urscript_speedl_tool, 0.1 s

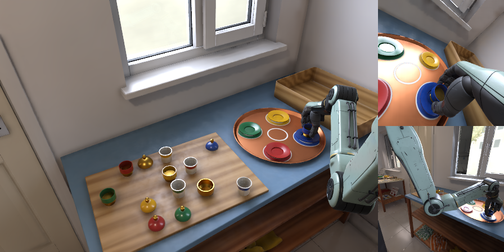R 471 728 920, 0 100 0, 2 0 100, 46, tips 19 23 149, 31 88 150, 8 88 150, -14 51 67. Base. Camera 1543, -3 60 80, 100 4 0

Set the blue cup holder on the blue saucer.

speedl(in_tool([-0.001, 0.000, 0.032, 0.00, 0.00, 0.00]), a=5)
rq_move(186)
set_thumb([0.000, 0.000, 0.000])
set_index([0.000, 0.000, 0.000])
set_middle([0.000, 0.000, 0.000])
set_ring([0.000, 0.000, 0.000])
set_base([0.000, 0.000, 0.00])
